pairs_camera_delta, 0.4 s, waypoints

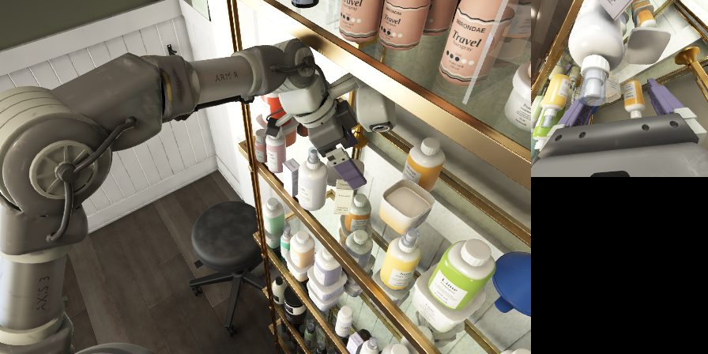R 157 -31 683, 57 59 58, 3 -71 70, 94. Camera 602, -7 -66 -74

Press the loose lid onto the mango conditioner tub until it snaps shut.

position x=+38 y=-14 z=+49 rotation rx=+3.7 ry=-4.5 rz=+13.5
